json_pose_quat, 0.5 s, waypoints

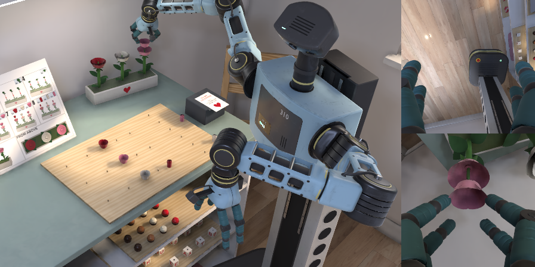R 154 -831 1022, -9 -50 -86, 99 -16 -1, 41, tips 18 -28 131, 19 29 131, -19 24 130, -19 -25 131. L 447 233 1110, 0 0 -100, 0 -100 0, 112, tips 19 66 131, 19 -66 131, -19 -66 131, -19 66 131. Base. Camera 960 917 2012, -43 -67 -61, -87 49 8
{"right": {"position": [0.154, -0.831, 1.022], "rotation": [0.166, 0.732, 0.628, -0.205], "gripper": 0.041, "thumb": [0.018, -0.028, 0.131], "index": [0.019, 0.029, 0.131], "middle": [-0.019, 0.024, 0.130], "ring": [-0.019, -0.025, 0.131]}, "left": {"position": [0.447, 0.233, 1.110], "rotation": [0.000, -1.000, 0.000, 0.001], "gripper": 0.112, "thumb": [0.019, 0.066, 0.131], "index": [0.019, -0.066, 0.131], "middle": [-0.019, -0.066, 0.131], "ring": [-0.019, 0.066, 0.131]}, "base": [0.000, 0.000, 0.000]}

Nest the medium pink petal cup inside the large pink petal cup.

{"right": {"position": [0.154, -0.831, 1.008], "gripper": 0.026, "thumb": [0.018, -0.027, 0.131], "index": [0.019, 0.025, 0.130]}, "left": {"rotation": [0.000, -1.000, 0.000, 0.002]}}
